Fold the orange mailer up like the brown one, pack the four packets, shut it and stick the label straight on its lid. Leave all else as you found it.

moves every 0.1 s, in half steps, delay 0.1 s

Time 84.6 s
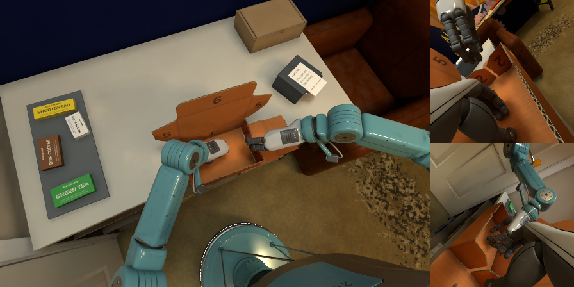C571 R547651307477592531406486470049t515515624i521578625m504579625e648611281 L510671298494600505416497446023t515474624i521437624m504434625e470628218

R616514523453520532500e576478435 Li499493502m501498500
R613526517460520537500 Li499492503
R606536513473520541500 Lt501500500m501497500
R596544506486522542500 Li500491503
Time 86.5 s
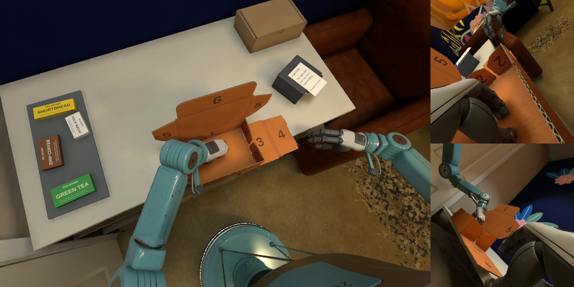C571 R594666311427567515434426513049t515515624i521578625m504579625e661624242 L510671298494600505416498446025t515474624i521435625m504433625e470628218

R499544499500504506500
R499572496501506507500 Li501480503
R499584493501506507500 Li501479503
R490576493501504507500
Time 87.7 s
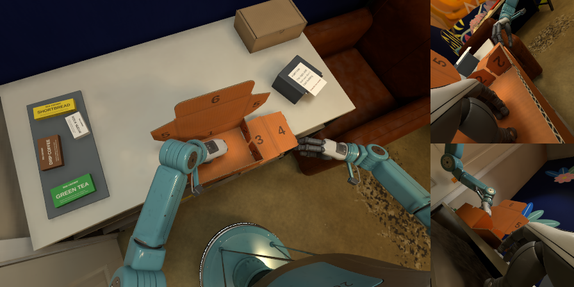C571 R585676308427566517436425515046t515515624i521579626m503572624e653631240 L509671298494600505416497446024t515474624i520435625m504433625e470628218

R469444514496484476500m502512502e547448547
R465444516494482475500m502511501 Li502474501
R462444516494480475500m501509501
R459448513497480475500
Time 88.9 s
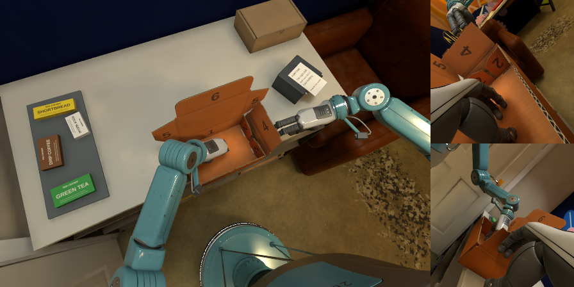C571 R560648312458591494412458478049t515515624i521579626m504579625e654613274 L509670299495600506416499446034t515474624i523417627m504433625e470628218

R442496510514492503500 Li500503501
R442504507513500507500 Li500506500
R442514501513504510500 Li500508500
R445520501513506513500m500501500 Li500510499
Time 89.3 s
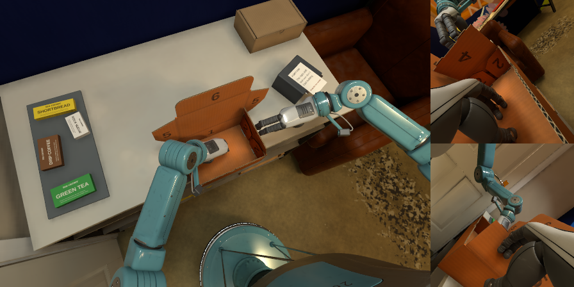C571 R548648313456590501414458471048t515515624i521577626m504578625e644616279 L510670299496600506416500446033t515474624i522419627m504433625e470628218

R452528503511506511500e476524493 Li500512499
R459532504510504507500 Li499514499
R466532506508502503500 Li499516498
R473530507507502496500i499502499 Li499518498
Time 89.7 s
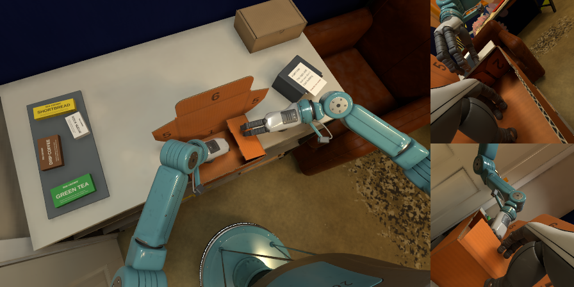C571 R538652314450586509416454470049t515515624i521578626m504579625e639621278 L511670299496600506416500446032t515474624i522421627m504433625e470628218

R479528507511502483500i499502499 Li500520497
R484522507516504476500 Li500522496
R492514506 Li500517496
Ri500498500 Li500511498
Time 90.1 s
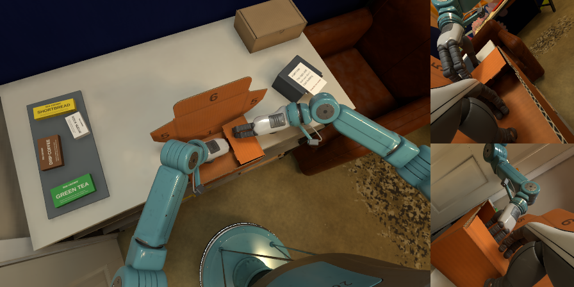C571 R534657315459590518412466468051t515515624i520582625m504579625e635622280 L510671299495600506416499446024t515473624i521437624m504433625e470628218

R500504503501500499500
Ri501497501 Lt500503501i500495502
Ri501496501 Li500490502
R496506507501498496500t500504500i500500501m500496500 Lt500504501i500488502m500501501
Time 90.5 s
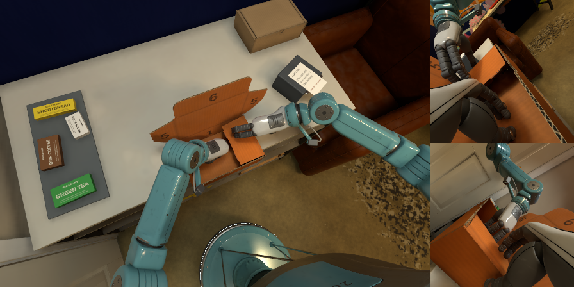C571 R535657315460590519411467467050t515515624i521581626m504579625e635621280 L510671299493600505416496446018t515471623i521444623m504432624e470628218

R486518520509492483500t500505500m500495500 Lt500505502i500486503m500501502
R479530527518490470500i500501500m500495500 Li500486503
R484540518523494460500t500504500m500501500 Lt500506502i500486503
R494542506523498458500t501506499i500495499m500498499 Li500486503
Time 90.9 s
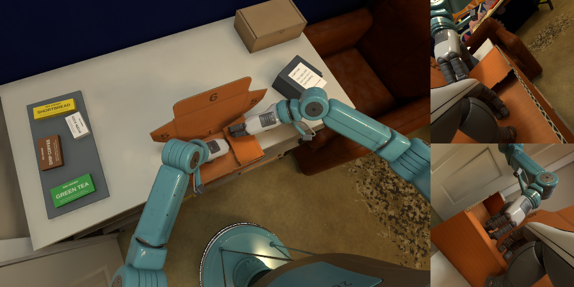C571 R532663319476593527409488460044t515519624i521581626m504575625e627619285 L510671299493600505416497446021t515471624i521438624m504433625e470628218

R499536501521500465500 Li501486503
R501526501517500475500m500496500 Lt499506501i501486503
R503516503510500487500t500504500i500497500m500497500 Lt499506501i501485503
R506510503506500497500t500504500i500497500m500497500 Li501485503
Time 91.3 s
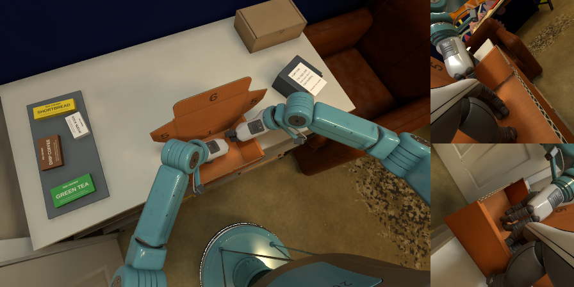C571 R533668319493592538409510460037t516523623i521577625m504573625e623619287 L510671298493600505416497446024t515473625i521436624m504432626e470628218

R507506504503500503500t500504500i500497500m500497500 Lt500505500i501484502
R508502506501500507500t500504500i500496500m500497500 Li501484503
R507500507500500508500m500497500 Lt500504500i501483503m501501500
R508500506500500511500t500502500i500496500m500496500 Lt500502500i501483503
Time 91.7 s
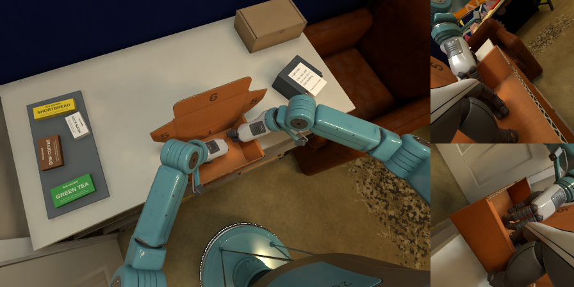C571 R535668320490591540409507460030t516528624i521574625m504571625e626619285 L509671298494600505416497446029t515478625i521435625m504432626e470628218

R507500504499500513500t500502500i500496500m500496500 Lt500498500i501483503
R504500504500500508500t500502499m500495499 Lt500496500i501483503
Rt500504499i500495499m500495499 Lm499500500
R501502504t500505499i500494499m500494499 Lt500497499i501482502
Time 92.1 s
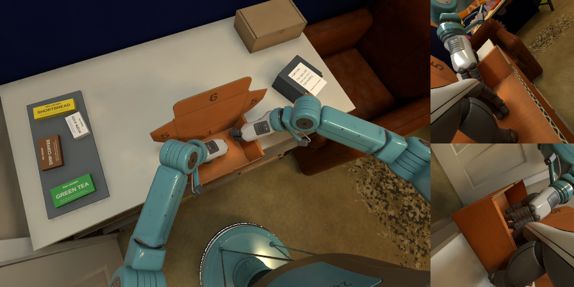C571 R535668320484590540408502460026t516531623i521572625m504570626e628620284 L509671298494600505416498446027t515475625i521434625m505433626e470628218

R500502503t500505499i500494499 L500502503500500500500i501482502
Rt500505499i500494499m500494498
Rt500508498i500494499
Rt501509498i500494499m501495499 Li500496500
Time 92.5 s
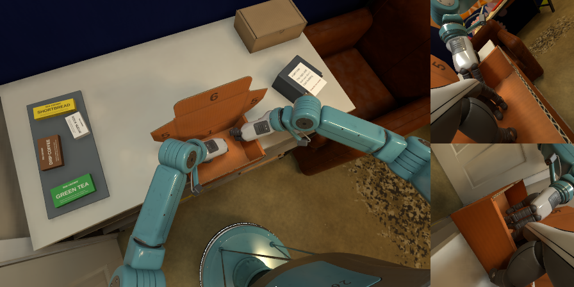C571 R535668320484590540408502460023t516531623i521570625m504567625e628620284 L509670299495600505416499446031t515473624i522421627m504433626e470628218

Rt501511498i500494499m501495499 Li500499500
R500502500499500501500t501512497i500493499m500494499 L501506499i500502500
R504500501496500513500t501514496i500492498m500493498 L499518496496500504500i500504500
R508496503494500525500t501515496i499490498m500492498 L496532490494500508500i500506500
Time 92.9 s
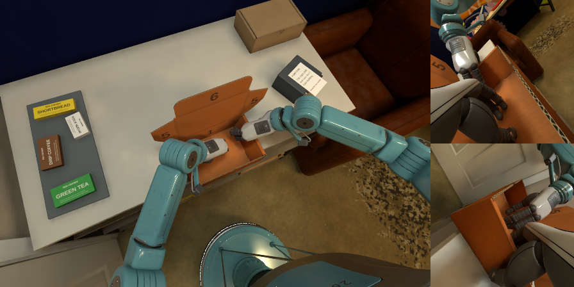C571 R535668320483590540408500460022t516531624i521569625m504567626e629620284 L509670299495600505416499446031t515473624i522422627m504433626e470628218

R508494503494500528500t502516495 L493536487i500507500
R506494503494500525500t502516494i499489497m500490496 L492536489493500507500i500509500
R504492504494500523500t502517494i500488497m500489496 Li500510499
R504488504494500520500t503518494i500487497m501488496 L490536487i500511499
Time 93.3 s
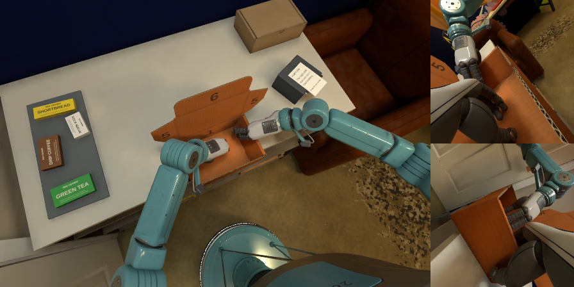C571 R536667320465587535411480460019t515534623i521567625m504567626e634621280 L510670299495600505416499446030t515474624i521425627m504433626e470628218

R503486503494500517500t503519493i500487496m501488496 Li500512498
R501484504494502514500t503520492 Li501513498
R501484504496502510500t502521492m500488495 Li501514498
Rt502523491i499488496 Li501515498
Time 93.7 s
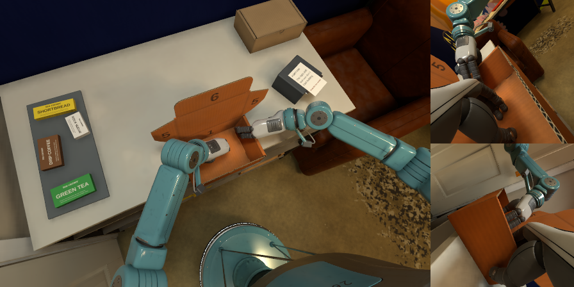C571 R536666320457585532413470462017t517533624i522566625m504566626e635622278 L511671299495600506416499446029t515474624i521426626m504433626e470628218

Rt502524490i499486496m500487495 Li500516498
Rt502525490m500486495 Li500517497
Rt502526489i499485495m500486494 Li500518497
Li500516496
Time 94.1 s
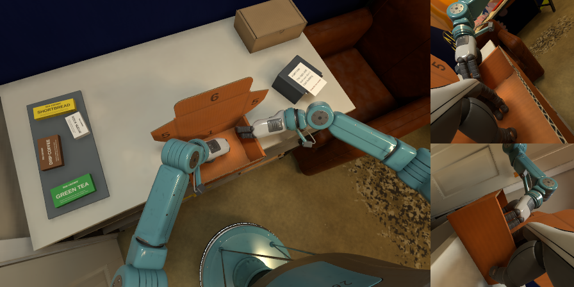C571 R536666320457585531413470462015t517535624i522565625m504565627e636623278 L511671299495600505416499446024t515474624i521435625m504433626e471628218

Rt502527488i499484495m501486494
R497490503500500497500t501513495i499493498m500493498 Li500504499m500499500
R493492499497498486500t500498501i500503501m500502501 Lt500502501i500492502
R490494493493496479500t500497501i500505501m500504501 Li500489503
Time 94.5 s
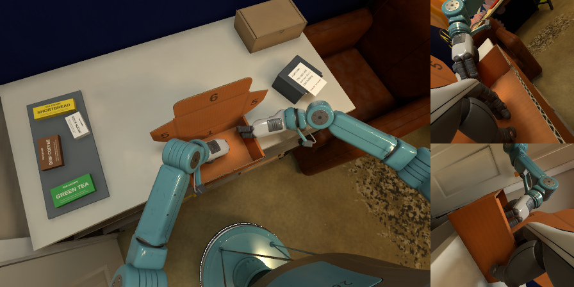C571 R537666320459586531412472461010t517537623i521561624m504562626e636622278 L510671298493600504416496446018t515472623i521445623m504432624e470628218

R490498490493496476500t500497500i500505501m500505501 Lt500503502i500488503m501501502
R492508489493498473500t500498499i500504500m500504500 Lt500504502i500488503
R493512490492498472500t501499499i500504500m500504500 Li500486503
R493514493490498473500t500493500i500506500m500506499 Lt500506501i500486503
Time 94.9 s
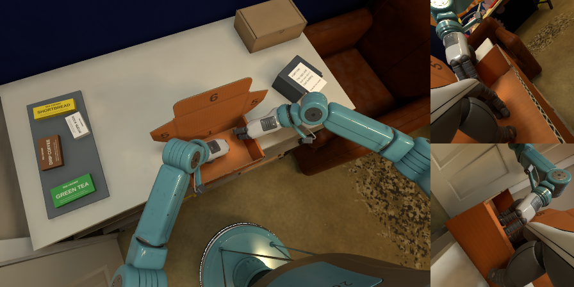C571 R536666318477594526409488460024t516529624i521567625m504568626e630618285 L510671298492600504416496446020t515471624i521439624m504431625e470628219

R493516496492498475500t500492500i500504500m500504499 Li500486503
R494518497492500475500t499492500i500501500m500502499 Lt500507501i500485503m500502501
R494516497492500475500t499497500 Li500484503
R496512499494500480500m500499500 Lt500506500i501483503m500503501
